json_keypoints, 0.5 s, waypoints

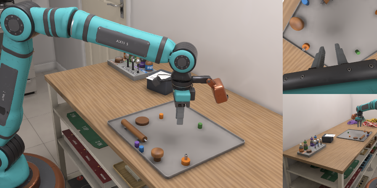R 698 -371 112, 0 1 -100, 31 95 1, 28. Base. Camera 275 -1255 680, 28 86 -44, 95 -30 0
{"arm": {"points": [698.3, -371.8, 231.7, 690.7, -393.7, 111.5, 705.7, -347.6, 111.9]}, "base": [0.0, 0.0, 0.000]}

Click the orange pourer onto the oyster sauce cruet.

{"arm": {"points": [678.7, -482.1, 195.9, 671.2, -505.4, 75.9, 685.8, -459.2, 75.8]}}
